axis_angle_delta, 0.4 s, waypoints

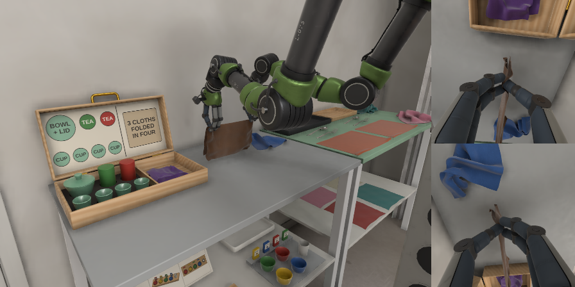R 611 -111 1015, 0 -1 -100, -100 2 0, 0, tips 0 -8 144, 12 3 146, -12 4 146. L 611 106 1013, 0 0 -100, 100 2 0, 0, tips 0 8 145, 12 -5 147, -12 -3 147. Base. Camera -192 709 1290, 75 -58 -32, -61 -79 -1

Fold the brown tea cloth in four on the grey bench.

right position: 2.2 0.0 -2.1; rotation: 0.42 -0.08 0.90 1.5; thumb: 0.0 2.1 -1.1; index: 0.0 -1.5 -0.8; middle: 0.0 -1.7 -0.9
left position: 2.1 0.0 -2.1; rotation: 0.53 0.69 -0.48 0.1; thumb: 0.0 -2.4 -1.3; index: 0.0 1.8 -1.0; middle: 0.0 2.0 -1.1
base: 0.0 0.0 0.0
